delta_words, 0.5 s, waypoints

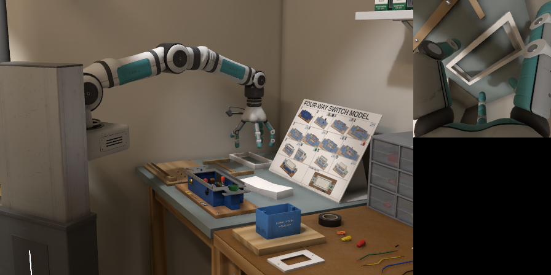R 182 451 2066, -1 100 0, 91 1 41, 124, tips 0 -70 146, 112 -36 130, 41 56 147, -41 57 147, -113 -37 129. Base. Camera 521, 0 20 98, 100 1 0

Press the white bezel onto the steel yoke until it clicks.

R right 3 down 25 away 9 ccw 2 open 1t500500500i502499498m501500500r499500500l500500499 B500500500
